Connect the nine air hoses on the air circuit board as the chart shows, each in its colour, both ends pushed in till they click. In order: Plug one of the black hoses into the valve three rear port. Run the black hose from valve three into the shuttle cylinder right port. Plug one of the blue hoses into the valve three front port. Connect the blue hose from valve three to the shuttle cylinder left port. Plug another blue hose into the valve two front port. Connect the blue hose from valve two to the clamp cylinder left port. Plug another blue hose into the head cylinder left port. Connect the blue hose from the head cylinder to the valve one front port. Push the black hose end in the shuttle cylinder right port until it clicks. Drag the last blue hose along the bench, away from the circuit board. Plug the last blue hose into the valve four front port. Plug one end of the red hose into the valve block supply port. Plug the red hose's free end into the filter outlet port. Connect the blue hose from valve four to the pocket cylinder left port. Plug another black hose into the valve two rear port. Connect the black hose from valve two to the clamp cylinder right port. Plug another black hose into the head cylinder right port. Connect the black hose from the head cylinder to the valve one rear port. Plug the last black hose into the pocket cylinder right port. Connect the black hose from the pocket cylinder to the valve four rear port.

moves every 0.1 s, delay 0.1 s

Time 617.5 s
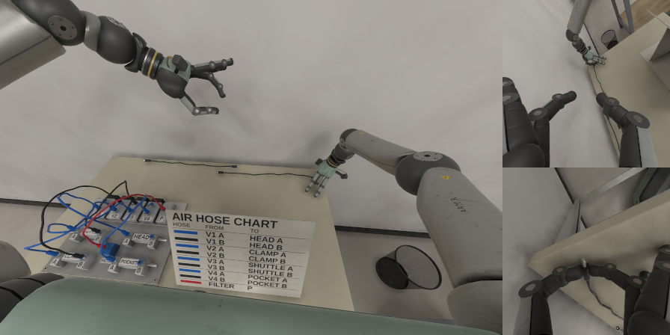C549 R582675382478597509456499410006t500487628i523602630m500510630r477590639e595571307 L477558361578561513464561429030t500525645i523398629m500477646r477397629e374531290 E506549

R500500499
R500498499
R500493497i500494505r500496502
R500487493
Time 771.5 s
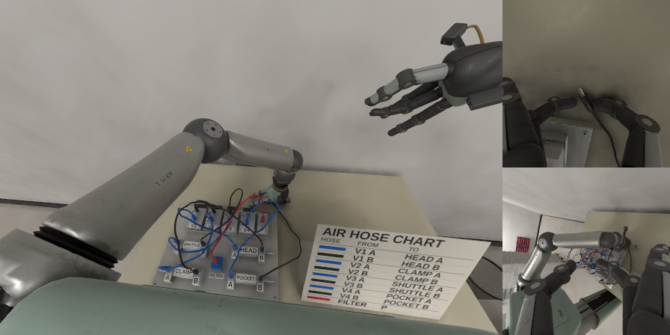C549 R562541328426561527567567532030t500476645i523597634m500523647r477603629e642528240 L526675344493600500600507496024t500522629i523398630m500480630r477398629e473560321 E506549

L499500499i500499499m500505500
Lt500497500m500505500
Ri500504497 Lm500505500
Lt500497500m500505500
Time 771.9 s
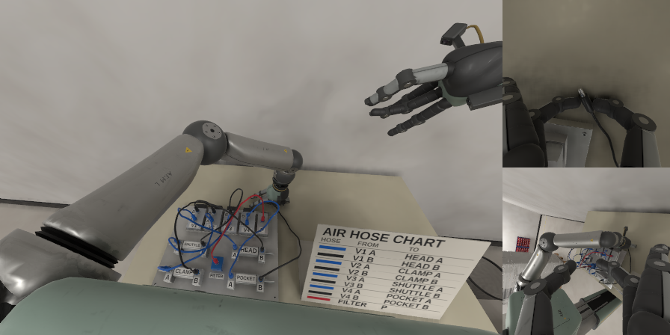C549 R562541328426561527567567532030t500476645i523597634m500523647r477603629e642528240 L526675344493600500600507496014t500517629i523399631m500486631r477398629e472562321 E506549

Lt500501500m500501500
Ri500504496 Lt500496497i500501500m500509495r500502502
Ri500504497 Lt500490493i500503502m500517488r500506505
Lt500486491i500506505m500522484
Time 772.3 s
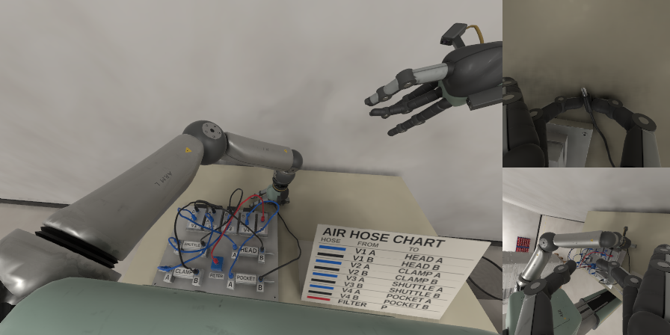C549 R562541328426561527567567532030t500476645i523600632m500523647r477603629e642528240 L526675344493600500600507496009t500516628i523401632m500490629r477398630e472562321 E506549

Li500506504m500519486r500506505
Lt500485493i500504503m500520487r500506505
Li500503502m500521487r500507505
Li500501501m500521486r500507505
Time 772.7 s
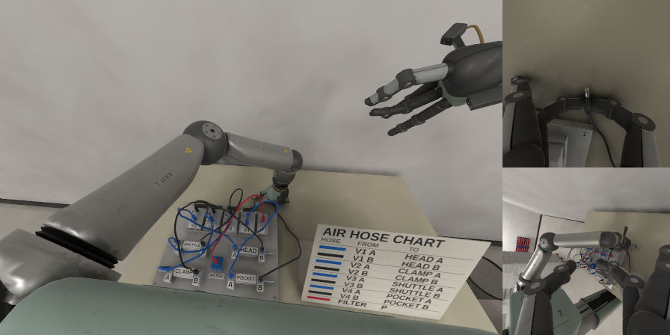C549 R562541328426561527567567532030t500476645i523603629m500523647r477603629e642528240 L526675344493600500600507496006t500514627i523409639m500491629r477405636e472562321 E506549

Li500501501m500522485r500507504
Lm500522484r500507504
hold
Lr500507504
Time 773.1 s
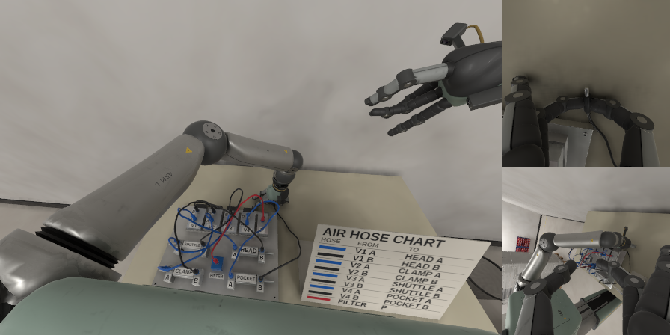C549 R562541328426561527567567532030t500476645i523603629m500523647r477603629e642528240 L526675344492600500600508496005t500514628i523410640m500491630r477412640e473562321 E506549

hold
hold
hold
L499499499
L499496499
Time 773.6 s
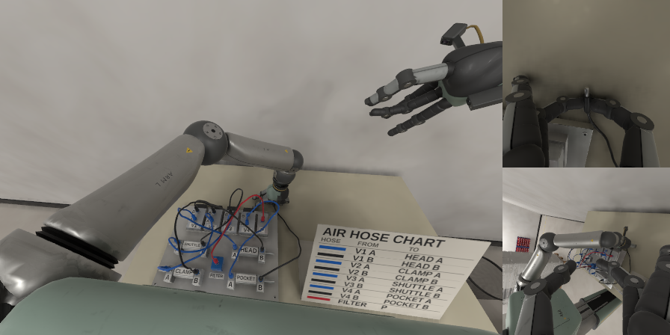C549 R562541328426561527567567532030t500476645i523603629m500523647r477603629e642528240 L526675344492600500600508496005t500514628i523411640m500491630r477413641e473562321 E506549

L499490499
L499483500r500505502
L499473500
L498465500500499498500t500487491r500503501
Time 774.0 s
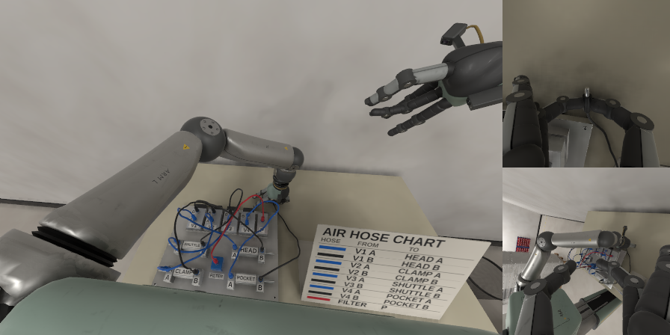C549 R562541328426561527567567532030t500476645i523603629m500523647r477603629e642528240 L526671344493600500600507496005t500514628i523411640m500491630r477418643e471559322 E506549

L496458505500495497500r500503501
L495454511500491495500
L492451516500486491500
R498500499 L490450518500482488500
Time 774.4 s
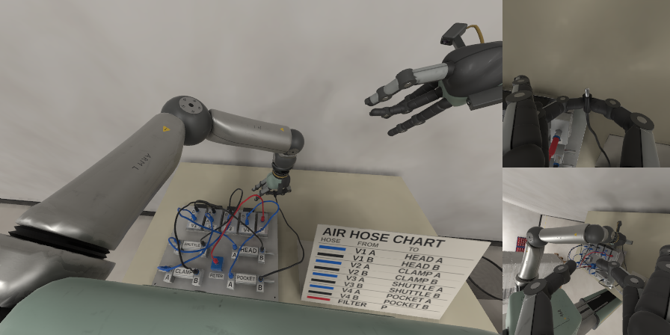C549 R562541328426561527567567532030t500476645i523603629m500523647r477603629e642528240 L525654347497600501600503503005t500513628i523412640m500491630r477422645e464548325 E506549

R494502499501500499500 L488448515500479485500
R489505499501500498500 L486445509501478483500
R480512498500500497500 L485444502501478481500
R472519499500501496500 L485443496501479480500
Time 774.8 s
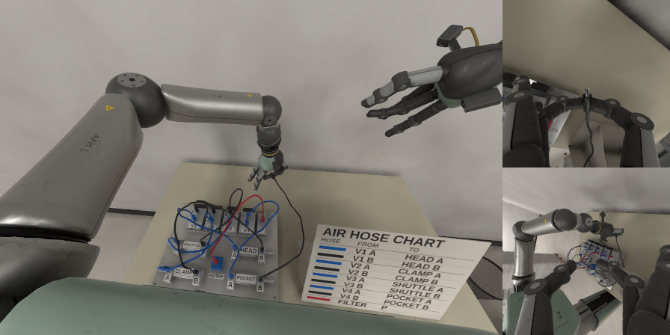C549 R560542328427562528568566533030t500476645i523603629m500523647r477603629e642528241 L521632353518598504593482533005t500513628i523412640m500491630r477422645e440539326 E506549

R467524500501501496500 L484445492502481479500
R464527500501500497500e495491514 L484445489502482478500e436497481
R462528500 L485448483502483478500e440499477
R463527500500500501500 L486451478502485479500
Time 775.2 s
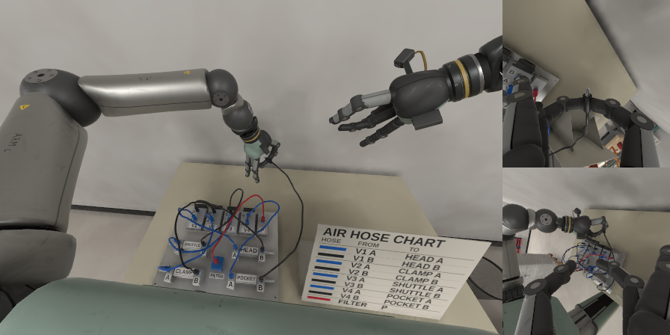C549 R547552328430566528571562533030t500476645i523603629m500523647r477603629e641525246 L515607351545588516569455557005t500513628i523412640m500491630r477422645e411537320 E506549

R464528501500500504500 L486455473502488480500
R465527502500500505500 L488460472501490482500
R468525504500500504500 L491472478501493488500
R472523506 L494482486501496492500
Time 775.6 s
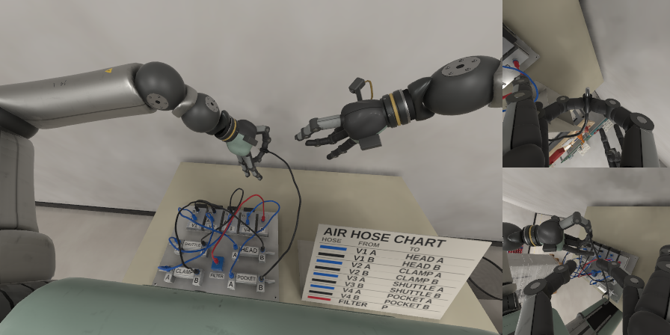C549 R531564329428563528569565532030t500476645i523603629m500523647r477603629e639524255 L511587341564571530540437566005t500513628i523412640m500491630r477422645e391538309 E506549

R476520507500500501500e488493525 L498491494
R479517506500500501500
R485512504
R491507502
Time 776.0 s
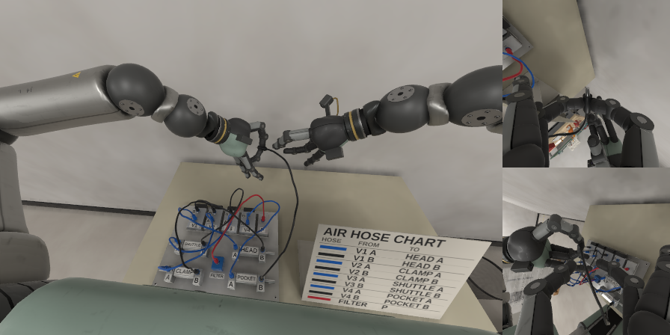C549 R520574332426562527567566532030t500476645i523603629m500523647r477603629e634522265 L509582338567566533533433567005t500513628i523412640m500491630r477422645e386538306 E506549

R496502500 L500499497
hold
hold
hold
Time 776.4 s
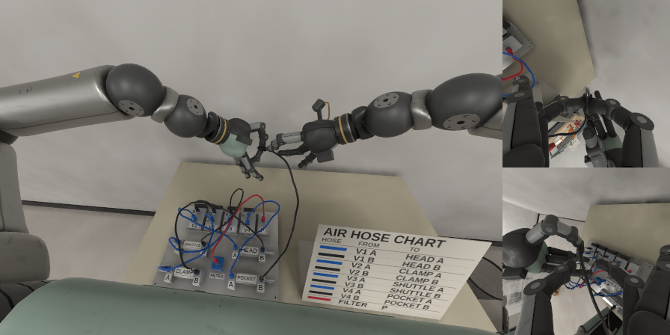C549 R518576333426561528567567532030t500476645i523603629m500523647r477603629e632522268 L509582338567566532533434567005t500513628i523412640m500491630r477422645e386538306 E506549

hold
hold
hold
R501499498 L501499498
hold
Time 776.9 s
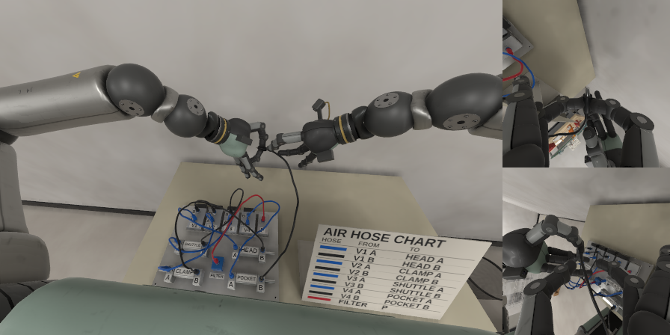C549 R518576333426561528567567532030t500476645i523603629m500523647r477603629e632522268 L509582338567566532533434567005t500513628i523412640m500491630r477422645e386538306 E506549

hold
hold
hold
R497500501
R493501503
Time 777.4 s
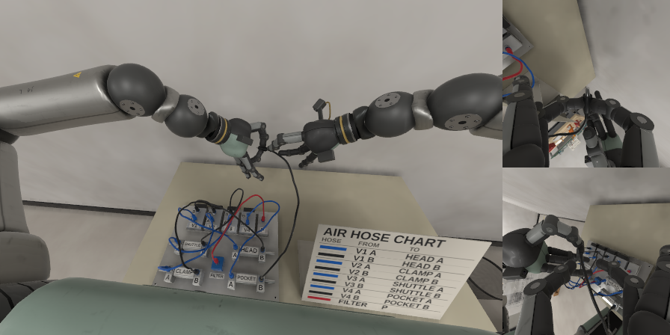C549 R518576333426561528567567532030t500476645i523603629m500523647r477603629e633522267 L509582338567566532533434567005t500513628i523412640m500491630r477422645e386538306 E506549

R490501505
R488501507 L499500499
R487503506
R489504504
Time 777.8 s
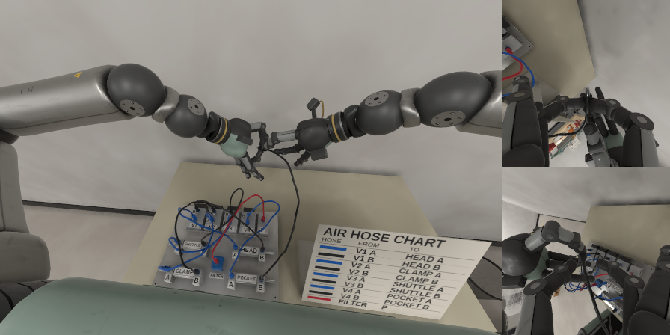C549 R514576336426561528567567532030t500476645i523603629m500523647r477603629e630521272 L509582338567566532533434567005t500513628i523412640m500491630r477422645e386538306 E506549

R492504502
R495503500
R498501499
hold
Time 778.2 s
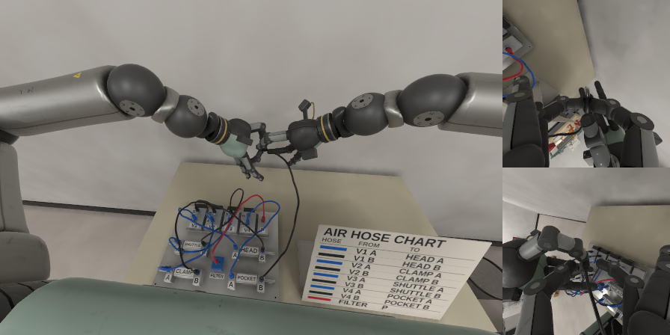C549 R511578337426561527567567532030t500476645i523603629m500523647r477603629e627521276 L509582337567566532533434567005t500513628i523412640m500491630r477422645e386538306 E506549

hold
Rt500502500m500498500
Rt500506500m500495500
hold
Rt500506500m500495500
Rt500506500m500495500
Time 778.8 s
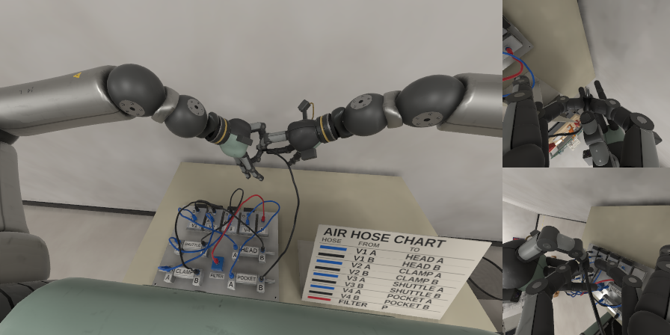C549 R510578337426561528567567532023t500479645i523603629m500519647r477603629e627521276 L509582337567566532533434567005t500513628i523412640m500491630r477422645e386538306 E506549

Rt500505500m500495500
Rt500506500m500495500
Rt500506500m500495500
Rt500501500m500495500
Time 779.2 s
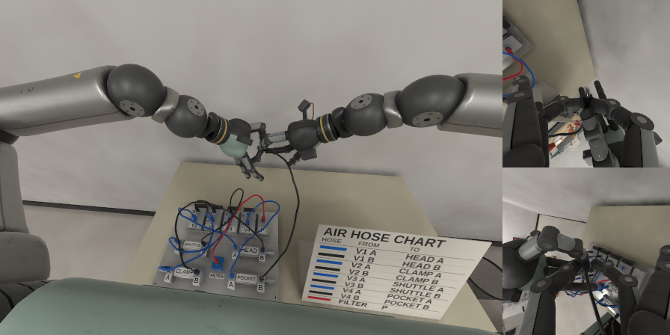C549 R510578337426561528567567532012t500484645i523603629m500514647r477603629e627521276 L509582337567566532533434567005t500513628i523412640m500491630r477422645e386538306 E506549

Rt500504498m500495498r500499501
Rt500510495i500496504m500486493r500497503
Rt500517492i500494505m500478488r500494505
Rt500518491i500494505m500476487r500494505
Rt500518492i500494505r500494505
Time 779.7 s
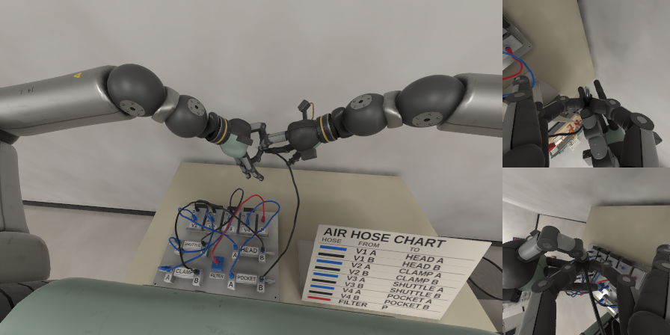C549 R510578337426561528567567532007t500486645i523599632m500511646r477599632e627521276 L509582337567566532533434567005t500513628i523412640m500491630r477422645e386538306 E506549

Ri500494505r500494505
Ri500494505r500493505
Ri500493505r500493505
Rr500493504 Lt500490494m500517488
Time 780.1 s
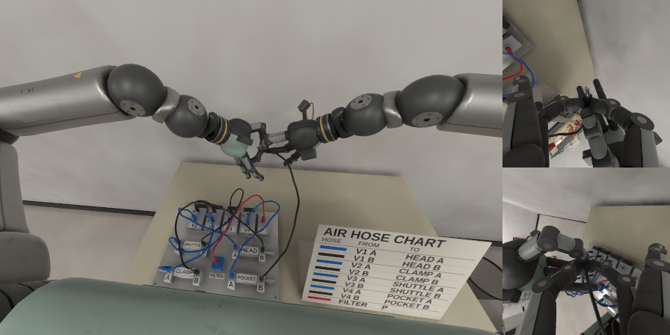C549 R510578337426561528567567532007t500487645i523593638m500511646r477592637e627521276 L509582338567566532533434567005t500513628i523412640m500491630r477422645e387538306 E506549

Rr500493504 Lt500497498m500507497
Ri500498501r500493504 Lt500501500m500501500
Ri500498501r500493504 Lm500499500
Lt500501500
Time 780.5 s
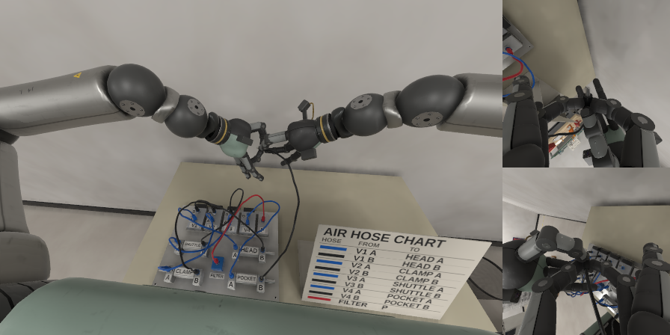C549 R510578338426561528567567532007t500487645i523589640m500511646r477585642e627521276 L509582337567566532533434567006t500515628i523412640m500490630r477422645e386538306 E506549

Ri500497502r500496502 Lm500499499
Lt500503499m500497499r500498499
Lt500507501i500495496m500492500r500491495
Lt500512500i500491493m500488500r500486493
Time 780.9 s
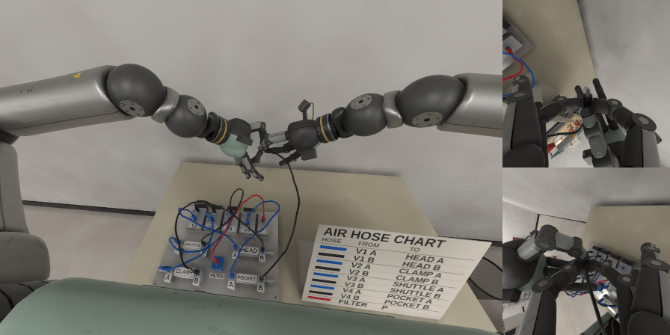C549 R510578337426561528567567532007t500487645i523586642m500511646r477580645e627521276 L509582337567566532533434567011t500517628i523411640m500488630r477422644e386538306 E506549

Ri500500499r500498500 Lt500510501i500493495r500482489
Lt500504500i500493495m500494500r500486491
Li500490491r500489492
Ri500496502 Li500493494r500493495
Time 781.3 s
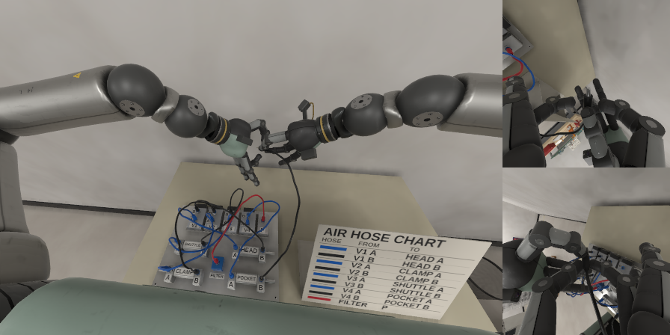C549 R510578337426561528567567532007t500487645i523584642m500511646r477578645e627521276 L509582337567566532533434567031t500526629i523406637m500477630r477405635e386538306 E506549

Ri500494503 Li500493494r500495496
hold
Lt500500501i500496496
Li500498498
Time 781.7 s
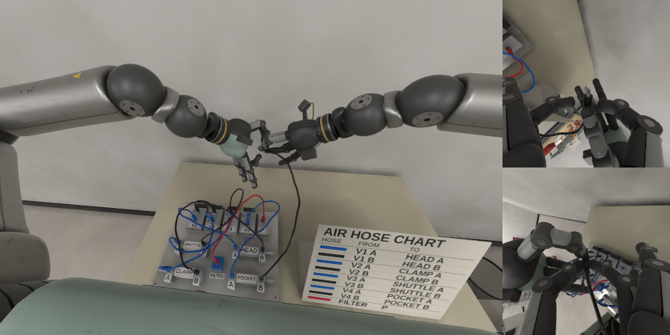C549 R510578337426561528567567532007t500487645i523579644m500511646r477578645e627521276 L509582337567566532533434567030t500525628i523399631m500477630r477398630e386538306 E506549

Li500499499
L499499500
L495501503
L490502506
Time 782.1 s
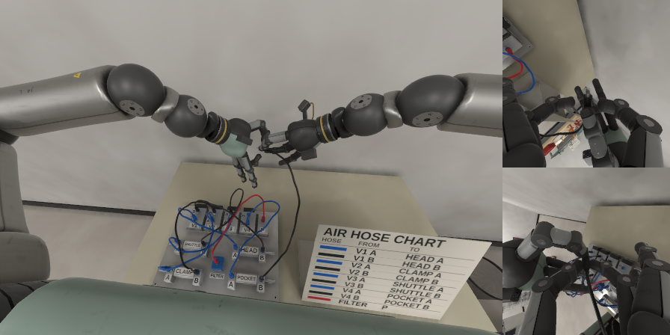C549 R510578337426561528567567532007t500487645i523579645m500511646r477578645e627521276 L509582338567566532533434567030t500525629i523398629m500477630r477398630e386538306 E506549

L482502511
L475499514499499501500
R499499498501499497500 L468489510498499502500
R498499497501499494500 L465477504497500502500e482489478
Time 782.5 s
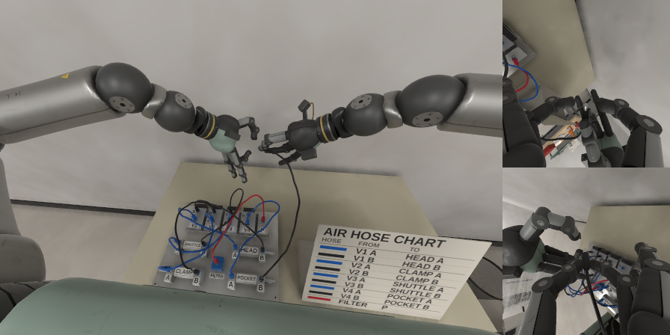C549 R510578337426562528567566533007t500487645i523579645m500511646r477578645e627521276 L500583343566568532534435568030t500525629i523398629m500477630r477399630e381540301 E506549

R496499495502498488500 L463466498495500502500
R493499494504497482500e470465512 L462459493494500501500
R491498493505496476500 L461457491493500499500
R490499492505495473500 L461457491493500497500
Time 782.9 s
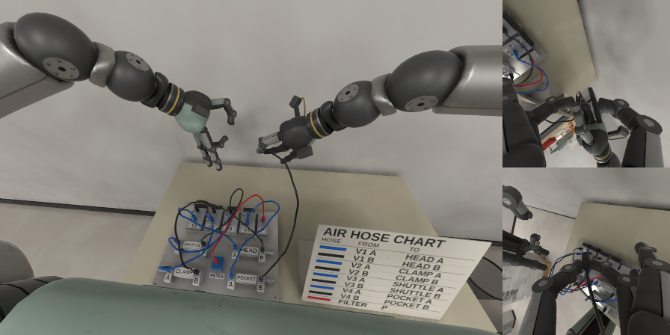C549 R508579336439574528578549538007t500487645i523579645m500511646r477578645e619511279 L484568342565571527535440572030t500525629i523398629m500477630r477399630e373536291 E506549

R489499492504495472500 L461457491493501495500
R490500492503496473500 L462458492493502494500
R490502494500500476500 L464461492494503492500
R489504496495504480500e435476508 L469464492495503491500
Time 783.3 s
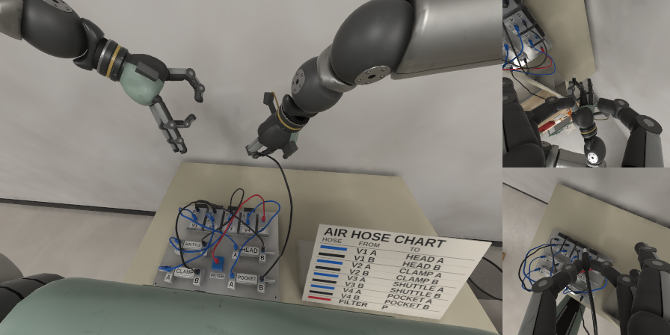C549 R505579333471591530588513545007t500487645i523579645m500511646r477578645e596493283 L468550339571568519531445577030t500525629i523398629m500477630r477399630e367535280 E506549

R488506499488508485500 L477473494496503493500
R488508502482513489500 L486483497497502495500
R490513505479515492500 L496492499
R493517507477515494500
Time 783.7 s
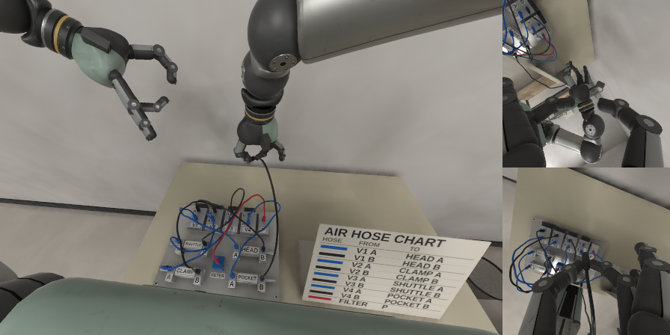C549 R500583333495599512595502531007t500487645i523579645m500511646r477578645e572487288 L459540338578561514528446579030t500525629i523398629m500477630r477399630e364536274 E506549

R497521509476515496500
R499524511475514497500
R501526511476512497500
R502528511478512497500
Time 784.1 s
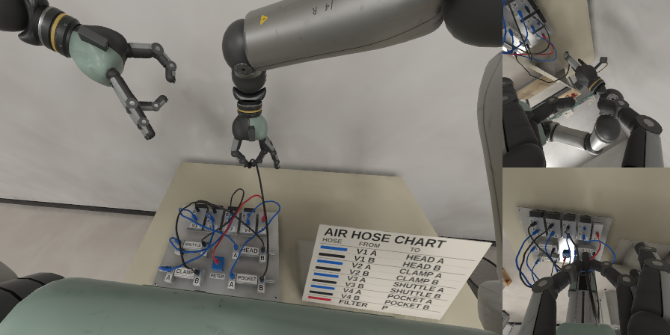C549 R498593336500597476600502509007t500487645i523579645m500511646r477578645e555498298 L459540337578561513529446579030t500525629i523398629m500477630r477399630e364536274 E506549

R502529509483509499500
R503530506488506500500
R504531502494503500500
R505532500498501500500
